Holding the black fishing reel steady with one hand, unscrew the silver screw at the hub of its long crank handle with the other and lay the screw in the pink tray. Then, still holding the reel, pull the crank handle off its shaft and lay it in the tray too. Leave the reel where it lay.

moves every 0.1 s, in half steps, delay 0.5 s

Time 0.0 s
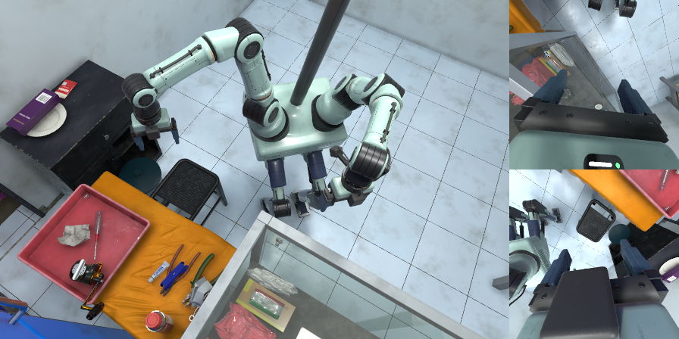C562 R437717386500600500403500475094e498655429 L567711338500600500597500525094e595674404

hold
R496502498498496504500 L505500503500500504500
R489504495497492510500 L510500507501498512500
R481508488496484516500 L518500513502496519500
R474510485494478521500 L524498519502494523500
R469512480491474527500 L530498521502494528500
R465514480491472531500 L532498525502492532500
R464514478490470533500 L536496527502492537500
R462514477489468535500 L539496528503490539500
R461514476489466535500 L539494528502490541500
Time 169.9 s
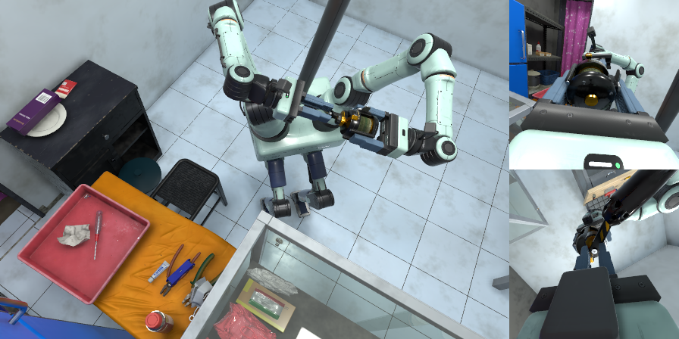C562 R554662376596522481525470592019e487662460 L567663371404479519520496598076e630663433

hold
R500500500500500500481
hold
hold
hold
hold
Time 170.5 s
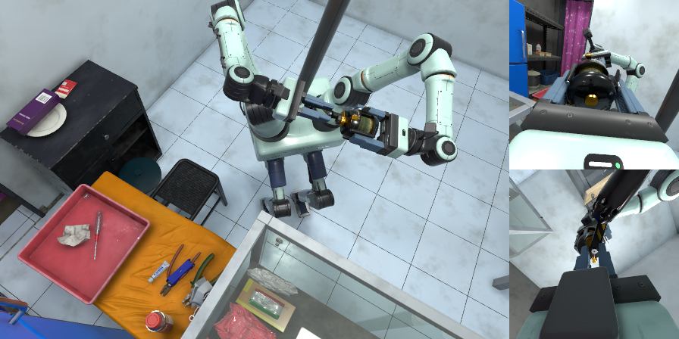C562 R554662376596521481526462589019e487662460 L567663370404479519520496598076e630663433

hold
R500500500477496506500
R500500500435486515500
R500500500395478522500
R500500500374472525500
R500500500367470526500
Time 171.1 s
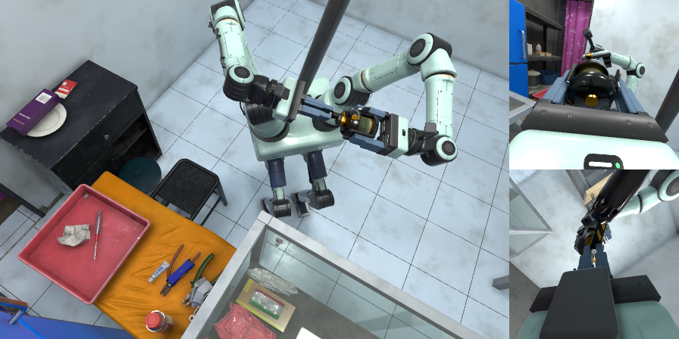C562 R554662376596521481526462589010e487662460 L567663370404479519520496598076e630663433

R500500500364470527500
R500500500363470528500
R500500500363470528500
R500500500363470528500
R501500498363470528500
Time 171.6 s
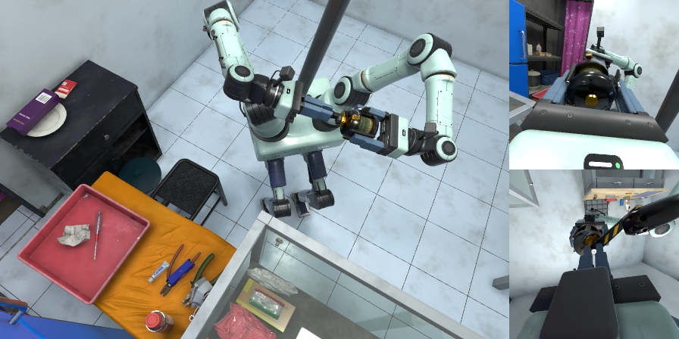C562 R554662376596521481515519597010e483664459 L567663370404478519520496598076e630663433

R501500498363470528500
R501500498364470527500
R500500500364470527500
R500500500364470527500e449534459
R500500500363470528500
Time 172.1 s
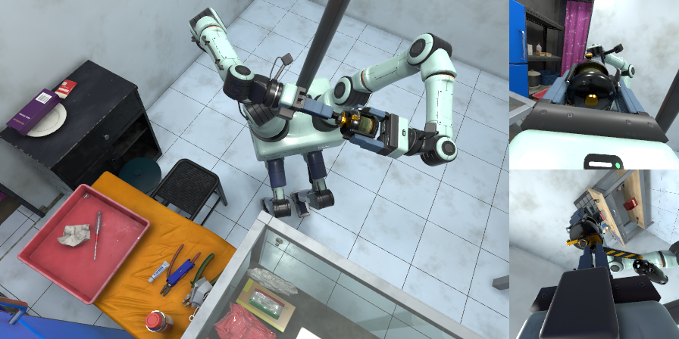C562 R554662376596521481487592538010e473668456 L567663370404478519520496598076e630663433

R501500498363470528500
R501502498363470528500
R501500498363470528500
R500500500363470528500
R500500500364470527500
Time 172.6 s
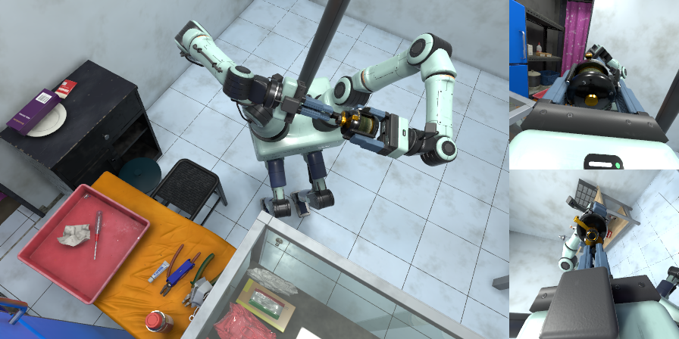C562 R554662376596521481472577442010e463674449 L567663370404478519520496598076e630663433

R501500498364470527500
R501500498364470527500
R501500498364470527500
R503500499364470527500
R500500500387476522500
